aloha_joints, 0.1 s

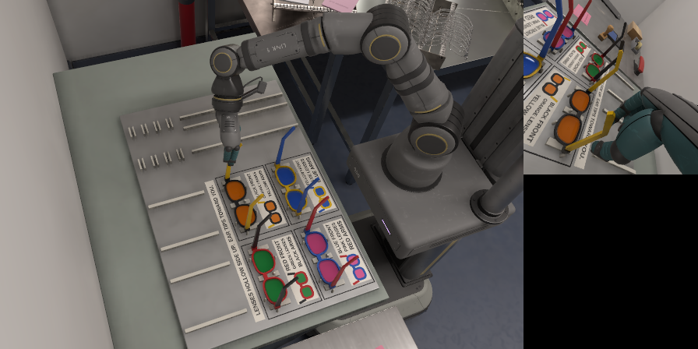R joints 43 34 16 86 -149 -70 64, 481 -131 130, 5 0 -100, 29 96 2, 13, tips 13 21 104, 13 57 105, 5 37 62. Torso joints 569. Base. Camera 715 460 1088, -25 -46 -85, -93 35 9
[0.743, 0.599, 0.272, 1.501, -2.603, -1.224, 1.115, 0.16, 0.013, 0.021, 0.104, 0.013, 0.057, 0.105, 0.005, 0.037, 0.062, 0.569, 0.000, 0.000, 0.000]

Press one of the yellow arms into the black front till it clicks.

[0.742, 0.582, 0.271, 1.521, -2.602, -1.207, 1.117, 0.13, 0.013, 0.024, 0.104, 0.013, 0.055, 0.105, 0.005, 0.037, 0.062, 0.569, 0.000, 0.000, 0.000]
